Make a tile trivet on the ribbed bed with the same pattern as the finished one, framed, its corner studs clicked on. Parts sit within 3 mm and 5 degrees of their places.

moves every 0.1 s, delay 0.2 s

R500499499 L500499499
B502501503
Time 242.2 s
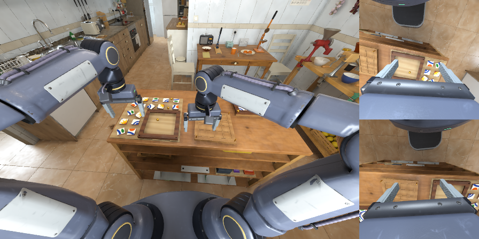C548 R519605329500600500400500492110e571537271 L445590334500600500400500492110e424537259 E497548

B506505511
B511509522
B517514534
B522519544
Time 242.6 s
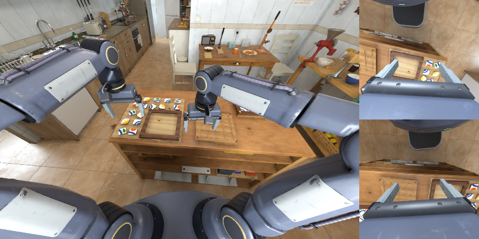C548 R519605329500600500400500492110e571537270 L445590335500600500400500492110e424537260 E497548

R499500500 B527523553
B530526560
B534530568
B536532573
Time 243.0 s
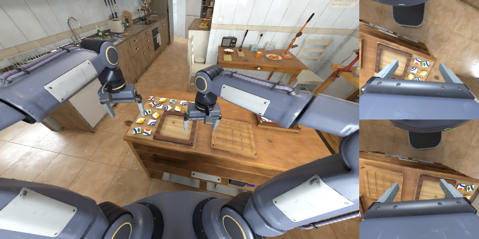C548 R519605329500600500400500492110e573537268 L445590335500600500400500492110e425537260 E497548

B538534577
B538535579
B539536581
B538535579
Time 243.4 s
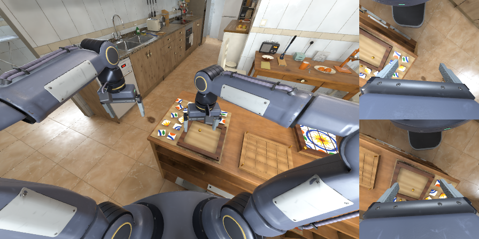C548 R519605329500600500400500492110e573537266 L445590334500600500400500492110e426537259 E497548

B537533574
B535531570
B533529567
B529525558
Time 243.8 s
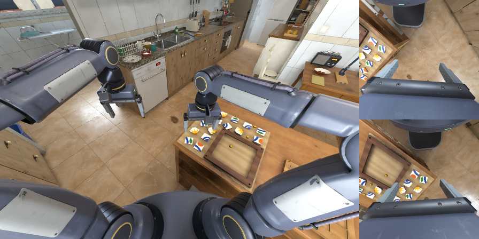C548 R520605329500600500400500492110e573537266 L445590334500600500400500492110e426537259 E497548

B524521548
B520517540
B515512531
B510508519
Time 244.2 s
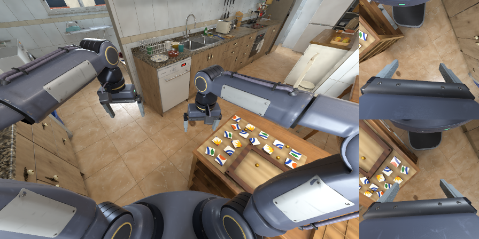C548 R520605329500600500400500492110e573537268 L445590334500600500400500492110e425537259 E497548

B504503507
L502499498
hold
hold
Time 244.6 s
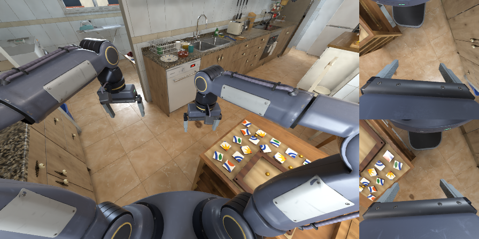C548 R520605329500600500400500492110e571537270 L445590334500600500400500492110e424537259 E497548

hold
hold
hold
hold
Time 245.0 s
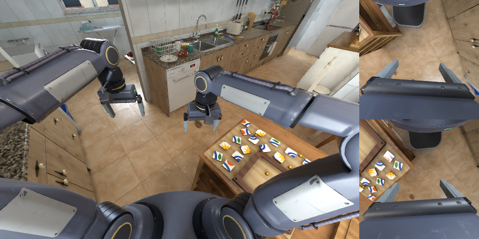C548 R520605329500600500400500492110e571537271 L445590334500600500400500492110e424537259 E497548

E493500
E474500
E445499
E412499
E382499
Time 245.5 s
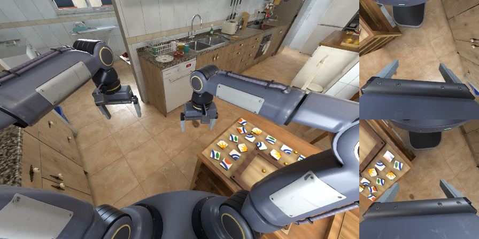C548 R514605330500600500401500486110e568537275 L439590331500600500401500486110e422537255 E493548

E360499
E347499
E347499
E357499
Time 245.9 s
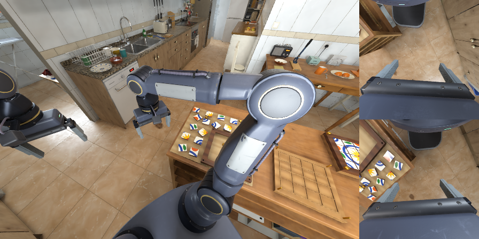C548 R464605325500600500420500441110e539537302 L398590290500600500420500440110e420537214 E465547

E377499
E404499
E438499
hold
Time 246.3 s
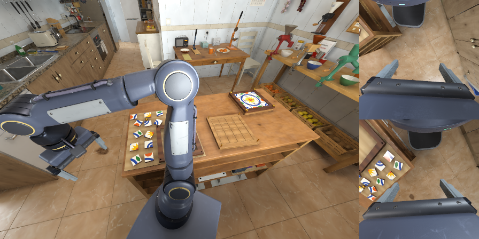C547 R417605288500600500467500406110e491537311 L382590222500600500467500406110e442537172 E430547

hold
hold
hold
hold
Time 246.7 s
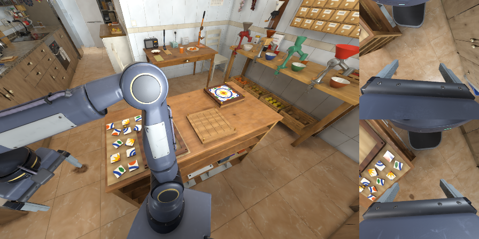C547 R409605274500600500482500402110e479537309 L385591204500600500482500402110e452537164 E421547

hold
R500500516500504500460
R500502532500509500460
R500505545500514500460
R499508549500516500500
R499513550500517500460
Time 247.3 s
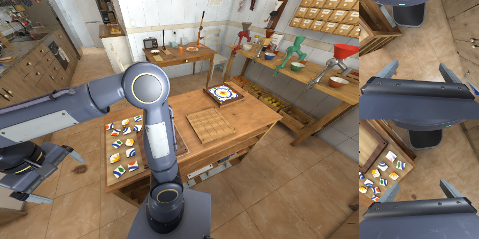C547 R408605281500600500476500403110e481537310 L385591203500600500483500402110e452537164 E421547

R499519550501518500473
R500526547501518500500
R499531541500517500500
R499537535500517501500
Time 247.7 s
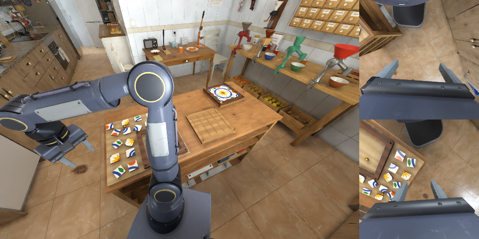C547 R407611302500600500453500412056e483538311 L385591203500600500483500402110e452537163 E421547

R500541530501517501500
R501546525501517500500
R500547518500517500500
R500550513500518500500
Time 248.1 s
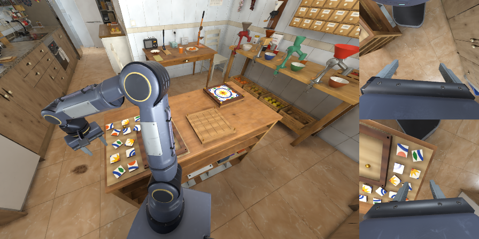C547 R406627318500600500432500427056e479539313 L385590203500600500483500402110e452537163 E421547

R501549508501517501500
R501542504501514501500
R501533502500511500500
R501517500500506500500
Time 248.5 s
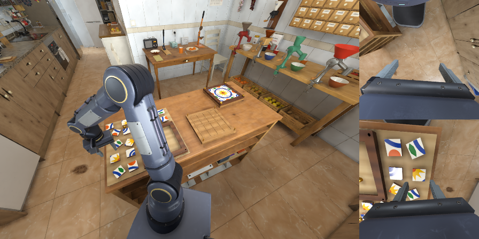C547 R406649324500600500415500447056e467542315 L385591203500600500483500402110e452537163 E421547

R501505500
hold
hold
hold
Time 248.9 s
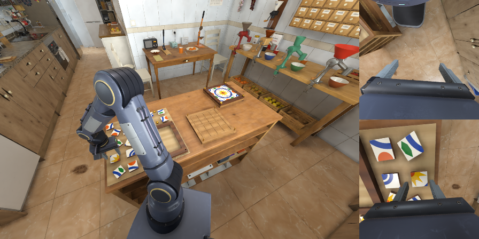C547 R406658325500600500410500456056e461544316 L385590203500600500483500402110e452537163 E421547

R501499499
R501505499
R502515498
R502519497
R501515498
R501507499
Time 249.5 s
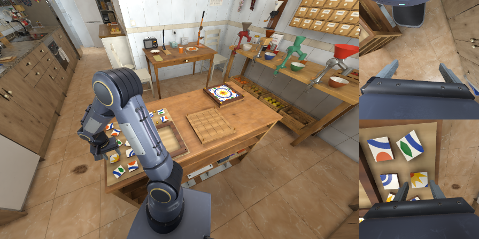C547 R406661324500600500410500456056e459545316 L385590203500600500483500402110e452537163 E421547

hold
R501500499
R501500500500500500483
hold
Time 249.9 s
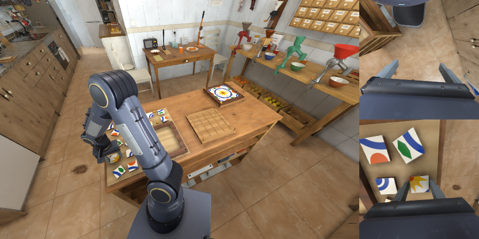C547 R406665324500600500410500456056e456546316 L385590203500600500483500402110e452537163 E421547

hold
R500499499
hold
hold
hold
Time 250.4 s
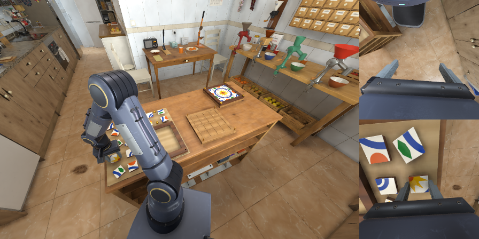C547 R406665324500600500410500456048e456546317 L385590203500600500483500402110e452537163 E421547

hold
hold
hold
R502498499
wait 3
R502482500
R505464502
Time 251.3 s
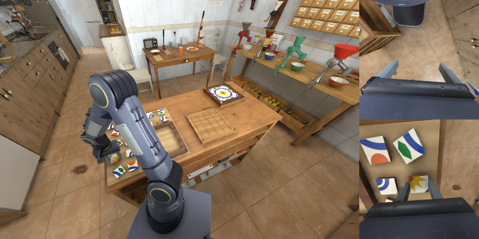C547 R406665324500600500410500456048e456546316 L385590203500600500483500402110e452537163 E421547

R519457509
R534461516500501500500
R547475523
R554492527
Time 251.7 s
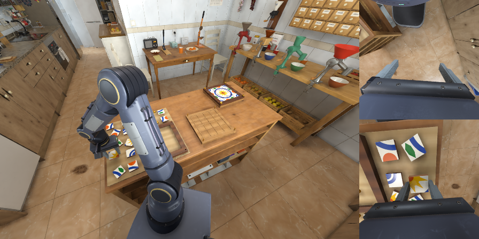C547 R410653326500600500410500456048e467542315 L385591203500600500483500402110e452537163 E421547

R558499529500501500500
R557499528
R557499528500501499500
R558500529500501499500
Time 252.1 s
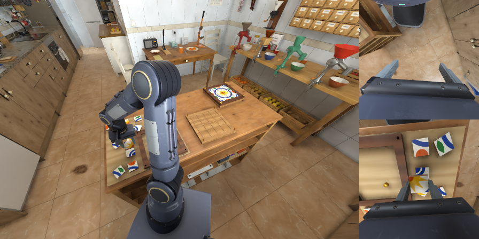C547 R431647337499600500410499457048e487538313 L385590203500600500483500402110e452537163 E421547

R558500529
R558499529501501500500
R558499529501502500500
R557499528
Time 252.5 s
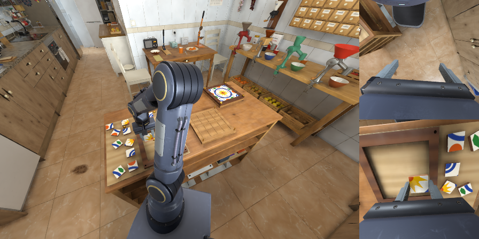C547 R455647350500600499409499458048e498537309 L385590203500600500483500402110e452537163 E421547

R557500529500501499500
R558500529
R557500529500501499500
R558499530
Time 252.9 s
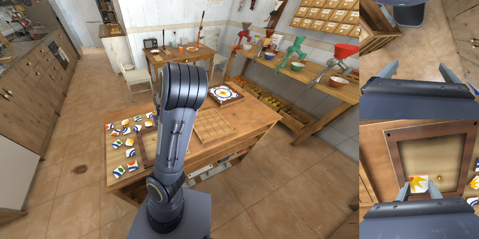C547 R479647363499600500408499460048e499537307 L385590203500600500483500402110e452537163 E421547

R557499529501501500500
R558499529
R558499529
R558500529501500499500
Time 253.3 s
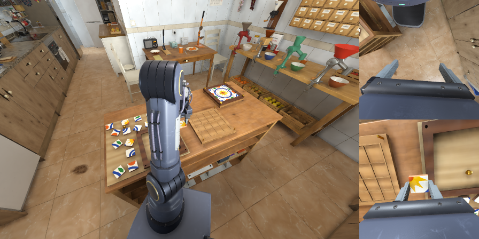C547 R503647376499600499408499462048e487540317 L385590203500600500483500402110e452537163 E421547

R557501528501501499500
R554502526
R541508519500501500500
R526513511
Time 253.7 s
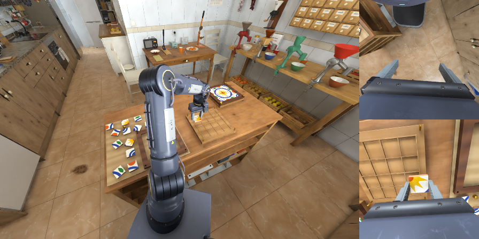C547 R528647389500600500407500462048e482552337 L385590203500600500483500402110e452537163 E421547

R512509504
hold
R500499499
hold
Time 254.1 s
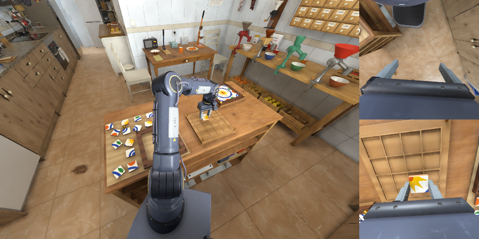C547 R540651395500600499407500463048e487562347 L385590203500600500482500402110e452537163 E421547

hold
hold
hold
R499499498
hold
